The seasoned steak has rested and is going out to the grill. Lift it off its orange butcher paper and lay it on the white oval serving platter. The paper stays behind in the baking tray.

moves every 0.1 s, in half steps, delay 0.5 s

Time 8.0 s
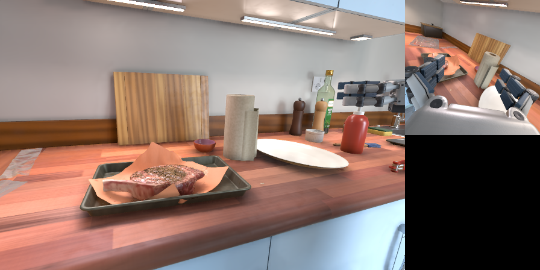C514 R591505391410507544543494590120e655427326

hold
R490500499
R472502497498498496500
R443504494497494494500
R419506490497492490500
R402508486495490488500
R390508485495490488500
R384508484495490486500
R382510484495490486500
R382508484493488487500
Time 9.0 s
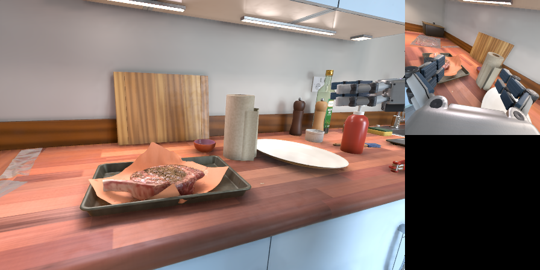C514 R582505390409510541541494591120e651427325

R382508484493488487500
R382510486495490486500
R382510484495490486500
R382510484495490488500
R382510484495488488491
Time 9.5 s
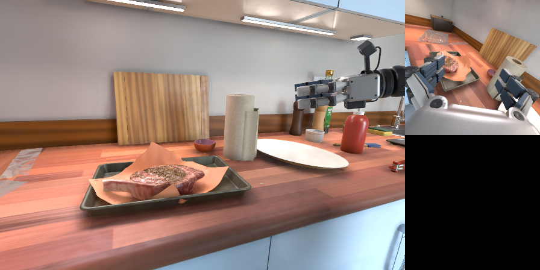C514 R556507387408521533532494594120e641429323

R382512486495490488500
R382512486495490488482
R382510486495490488500
R384510486495490488484
R382512486495492490500
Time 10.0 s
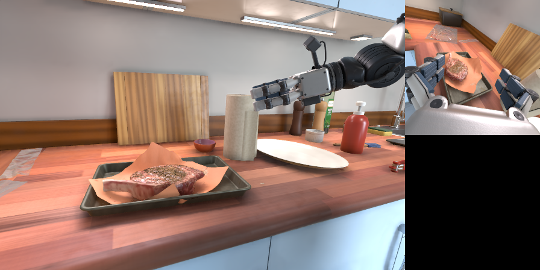C514 R528510383408532524524496597119e629433325

R382514488497494492485
R382516488497494492500
R382514488497494492487
R382516488497494494500
R384518488498496496485
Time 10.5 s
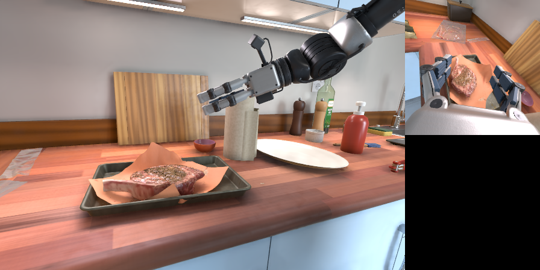C514 R501512379410541515515498599092e614442328

R392520491
R405520492
R425520496
R445522498
R468518499
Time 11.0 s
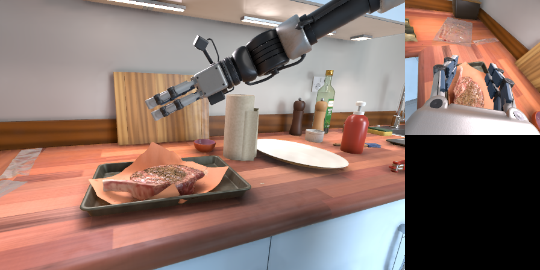C514 R474516376412547509510500599070e597459331

hold
hold
hold
hold
hold
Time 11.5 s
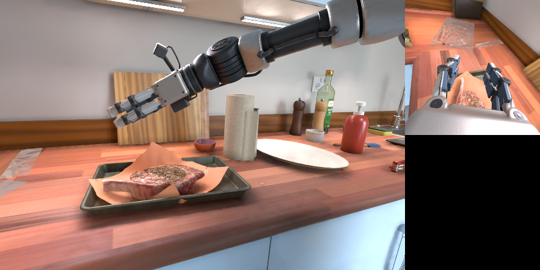C514 R457521374412547509510500599065e586478331

hold
R500506502
R500518502e500520500
R500536500e500538500
R500554500e500552500
R500560500e498554500
R500560500e498554500
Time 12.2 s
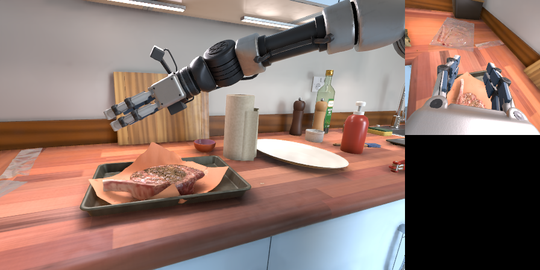C514 R457522374412547509510500599065e586479332

R500556500e500552500
R500552500e500550500
R500548500e500548500
R500542500e500546500
R500528500e502540500
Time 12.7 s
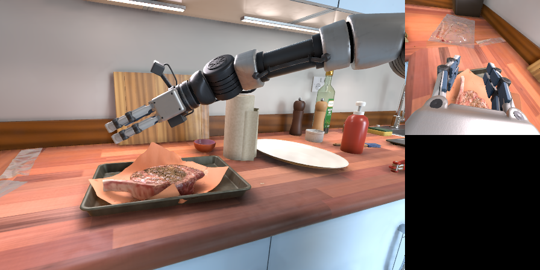C514 R457532375412547509510500599065e586490332

Re502520500
hold
hold
R500502500
hold
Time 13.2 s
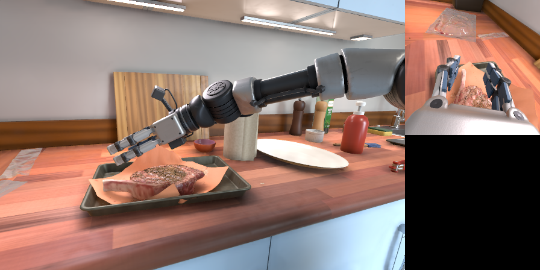C514 R457543375412547509510500599065e586501332

R498504500500500500486
R493514495500496498500
R485528490500492496473
R478550484499488494500
R476562484500488496500
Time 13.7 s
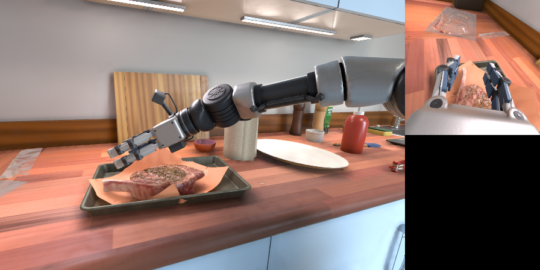C514 R457544374412547509510500599065e586502332

R483564488500492496500
R489554493
R494540497
R498532498
R500520500
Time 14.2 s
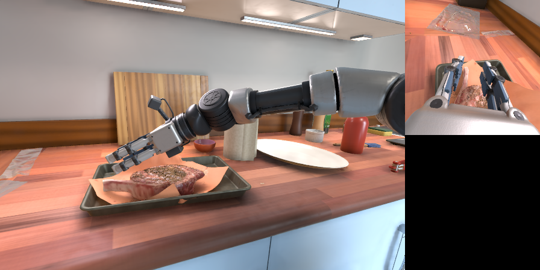C514 R454550372413549504505500600039e583513333

hold
hold
R500510500500500500462
hold
hold
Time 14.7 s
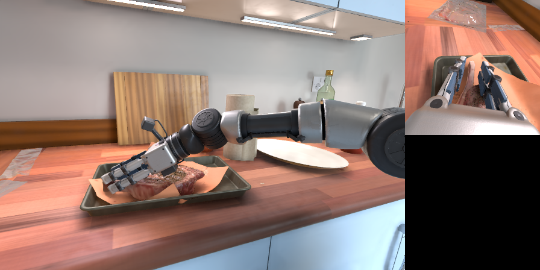C514 R452560371413550503503500600038e581522333

hold
hold
hold
hold
hold
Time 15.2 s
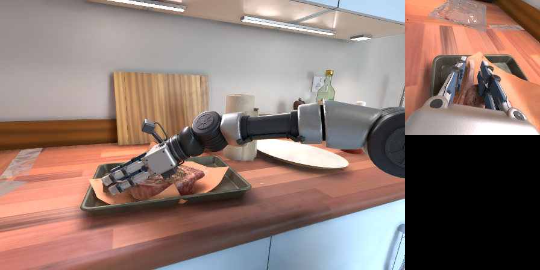C514 R452560371413550503503499600028e581521333

hold
hold
hold
hold
hold
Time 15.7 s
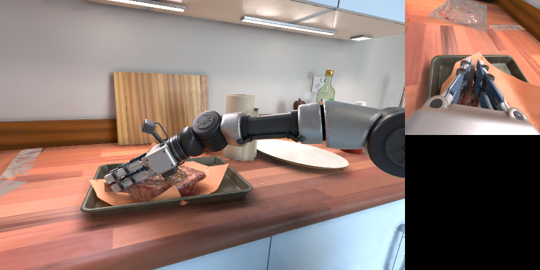C514 R452561371413550502502499600014e581521333

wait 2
R500488502
R502466502500502502500
R506438503
R515412505500502502500
R531394511502504500500
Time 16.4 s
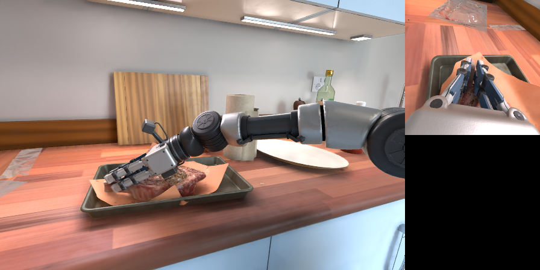C514 R452561371413550502502499600013e581521333

R548388519502506498500
R569390527499510494500
R586402531497512490500
R599424538497514488500
R607442543497518488500
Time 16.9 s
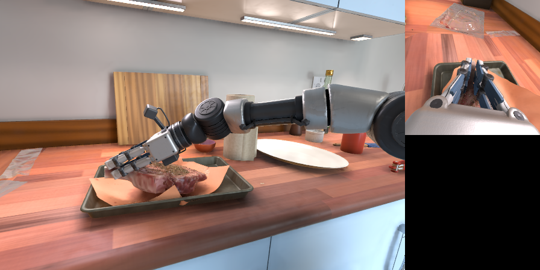C514 R454547372412547503503500600012e584510333

R615458546497520488500
R619470546495522488500
R620484548495522488500
R622492550495524488500
R624498551497526488500
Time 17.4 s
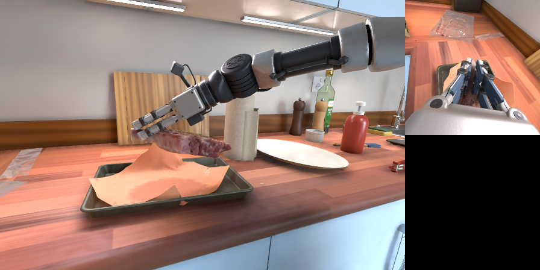C514 R473527381414550511514502599012e598482331

R624500551497526488500
R622504552497526488500
R622506554497528490500
R622504554497528492500
R622504554497530494500
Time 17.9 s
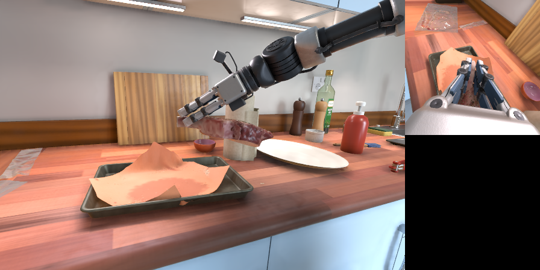C514 R500522392420555524532504595012e614465329

R620502554499530494500
R620504554499530494500
R620504556501530494500
R623504557502530496500
R621502562502530496500
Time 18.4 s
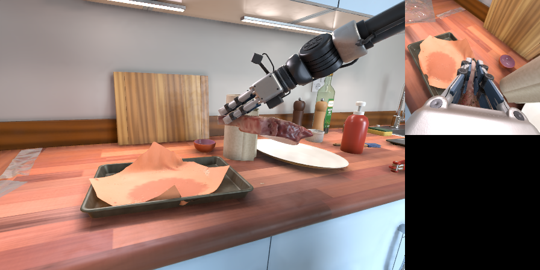C514 R527522405429558540552505585012e628456325

R619502564504530498500
R612502573504532498500
R603504584506532499500
R589504601506530501500
R574506611508526501500
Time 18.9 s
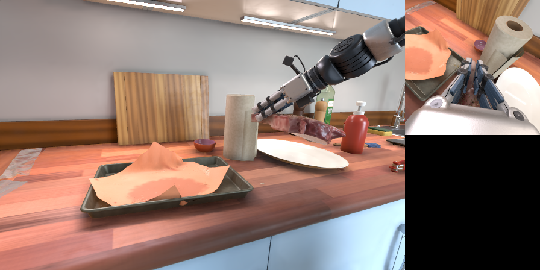C514 R554522418441558556571503570012e638451322

R559506620510524503500
R543508622512520503500
R531518621512518503500
R522532618510516503500
R517558607506514501500
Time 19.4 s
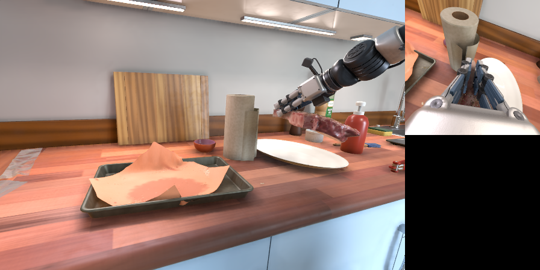C514 R574520439455553572586502552012e641453327

R512580591504512500500
R509600569500510498500
R507606550496508496500
R505596530
R506584515493504495500
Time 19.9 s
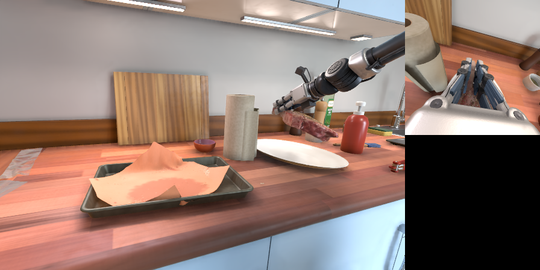C514 R580525467465545582592501539012e635465346

R505570508493502495500
R504564502
R502554502494500497500
R502546500494500497500
R502528500
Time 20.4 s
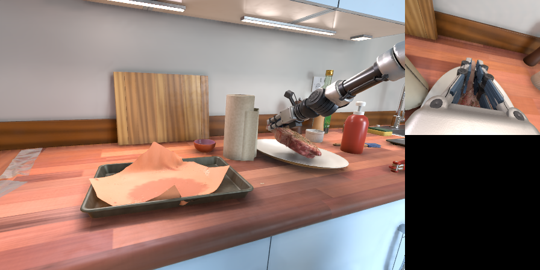C514 R580546480470545584594501533012e630480359

R502514498
hold
hold
hold
R496500502502500502526
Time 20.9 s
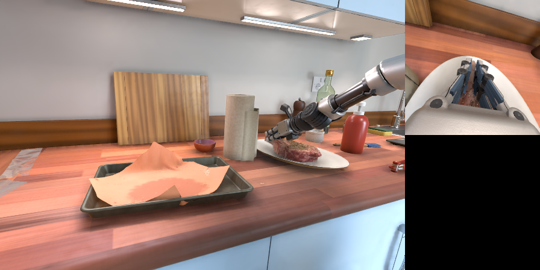C514 R581558481472550582595500532012e629486363

hold
R496496502
R498490500
R500476498502500500500
R501460494504500500532
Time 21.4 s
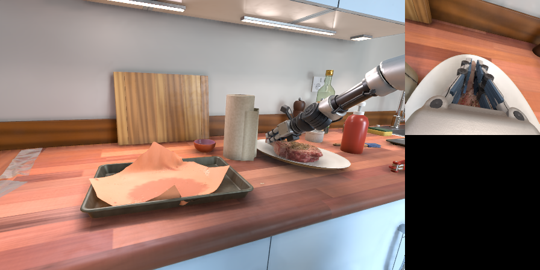C514 R581558481472550582594500533015e629486363

R505434485504500502500
R507416473504500504500
R514404458504500504500
R517402448506498501500
R520410444504498502500
